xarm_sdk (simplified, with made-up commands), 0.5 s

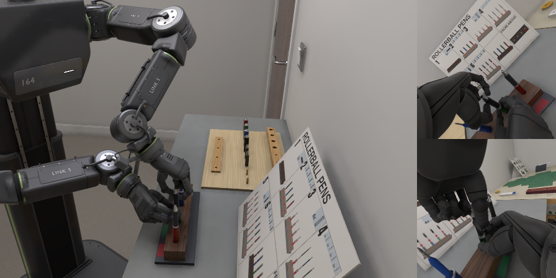R 543 13 73, 57 62 -53, 73 -68 0, 8, tips 12 29 104, 19 49 105, 6 49 105, -8 36 47, -18 35 43. L 546 16 118, 6 6 -100, -91 -42 -8, 5, tips 9 -26 90, 21 -50 92, 6 -38 58, -9 -35 52, -18 -34 47. Base. Camera 977 -480 616, -51 73 -46, 81 58 2
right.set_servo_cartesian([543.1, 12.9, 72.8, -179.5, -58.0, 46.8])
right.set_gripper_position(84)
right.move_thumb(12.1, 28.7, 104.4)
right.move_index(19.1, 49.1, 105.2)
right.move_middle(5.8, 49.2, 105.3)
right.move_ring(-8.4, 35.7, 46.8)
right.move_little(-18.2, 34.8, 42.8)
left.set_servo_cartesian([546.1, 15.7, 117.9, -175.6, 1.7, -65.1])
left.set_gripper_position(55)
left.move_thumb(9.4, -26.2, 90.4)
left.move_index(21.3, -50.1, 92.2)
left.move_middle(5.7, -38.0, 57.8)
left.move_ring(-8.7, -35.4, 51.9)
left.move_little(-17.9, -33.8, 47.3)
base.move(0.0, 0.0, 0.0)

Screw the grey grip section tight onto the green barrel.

right.set_servo_cartesian([542.4, 12.2, 72.4, -179.5, -57.9, 46.9])
right.set_gripper_position(0)
right.move_thumb(11.8, 46.0, 97.6)
right.move_index(18.5, 42.5, 102.6)
right.move_middle(4.8, 39.5, 100.6)
right.move_ring(-8.5, 35.8, 46.5)
right.move_little(-17.9, 34.8, 42.8)
left.set_servo_cartesian([545.9, 15.3, 118.1, -175.6, 1.7, -65.1])
left.set_gripper_position(0)
left.move_thumb(16.6, -39.8, 84.8)
left.move_index(17.5, -35.8, 85.5)
left.move_middle(5.7, -38.1, 57.0)
left.move_little(-17.5, -33.8, 47.4)
base.move(0.1, 0.0, 0.0)
